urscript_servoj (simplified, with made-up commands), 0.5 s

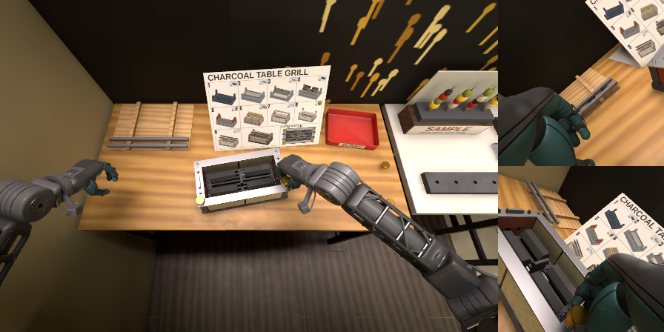R joints 21 42 -46 117 34 -61 17, 468 -111 161, 2 1 -100, 80 59 2, 21, tips 15 27 124, 24 63 125, 6 64 125, -10 42 56. L joints -25 54 15 120 50 -58 8, 436 411 193, 0 0 -100, -99 16 0, 24, tips 15 -27 124, 24 -67 125, 6 -66 125, -10 -40 66. Torso joints 724. Base. Head 1 66. Camera 219 1 825, 40 0 -91, 1 -100 0
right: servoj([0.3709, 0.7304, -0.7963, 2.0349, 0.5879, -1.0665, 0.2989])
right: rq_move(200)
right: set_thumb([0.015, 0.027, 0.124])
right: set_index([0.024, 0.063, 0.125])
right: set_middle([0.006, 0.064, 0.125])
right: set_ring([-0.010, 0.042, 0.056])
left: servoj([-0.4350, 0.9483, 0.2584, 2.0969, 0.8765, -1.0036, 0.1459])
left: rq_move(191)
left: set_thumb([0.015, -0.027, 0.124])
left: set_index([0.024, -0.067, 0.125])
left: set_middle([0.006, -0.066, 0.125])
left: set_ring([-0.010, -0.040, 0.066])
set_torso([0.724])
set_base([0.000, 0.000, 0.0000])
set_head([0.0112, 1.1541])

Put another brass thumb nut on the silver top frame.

right: servoj([0.6218, 0.4224, -0.9629, 1.7159, 0.7845, -1.0702, -0.0657])
right: rq_move(239)
right: set_thumb([0.016, 0.040, 0.120])
right: set_index([0.023, 0.056, 0.123])
right: set_middle([0.006, 0.058, 0.123])
left: servoj([-0.4359, 0.9478, 0.2596, 2.0963, 0.8788, -1.0024, 0.1443])
left: set_thumb([0.015, -0.028, 0.124])
left: set_middle([0.006, -0.067, 0.125])
set_base([0.000, 0.000, 0.0003])
set_head([0.0127, 1.1541])
